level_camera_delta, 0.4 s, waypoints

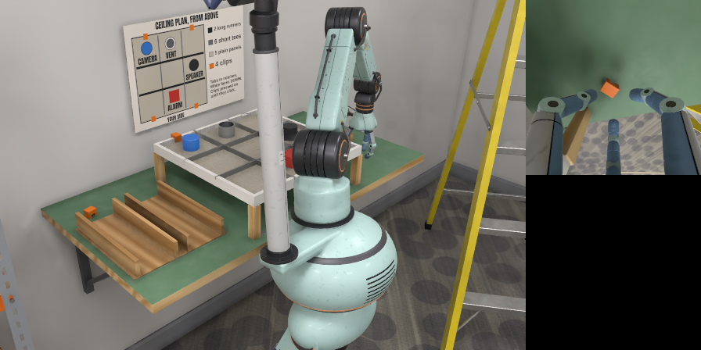R 342 819 1732, -1 100 0, 100 1 2, 54, tips 0 -35 146, 31 17 147, -31 18 146. Base. Camera 891, 0 47 88, 100 0 0

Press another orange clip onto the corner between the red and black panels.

R499518498500507500500t500500500i500500500m499500500
